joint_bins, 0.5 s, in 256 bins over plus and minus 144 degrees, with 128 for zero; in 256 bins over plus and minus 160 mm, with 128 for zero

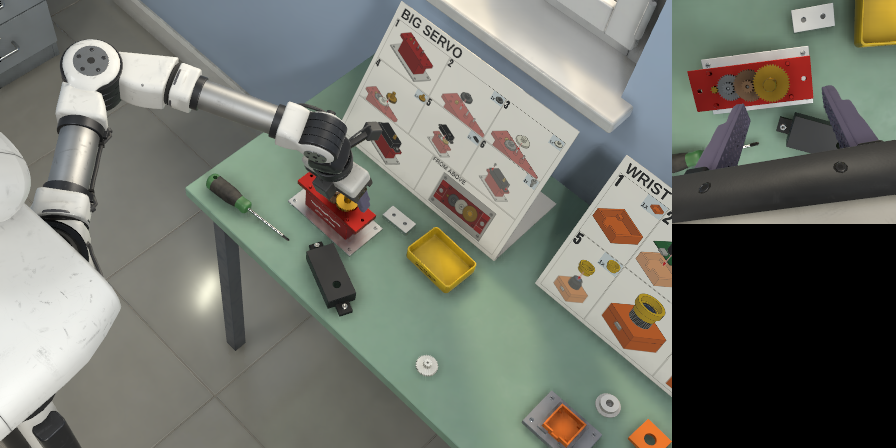R joints -45 100 96 110 98 72 -70, 769 -92 140, 30 -4 -95, 2 -100 5, 68. Torso joints 585. Camera 7 -647 1494, 43 33 -84, 66 -75 5

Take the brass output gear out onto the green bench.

127 128 128 127 129 126 136 159 128
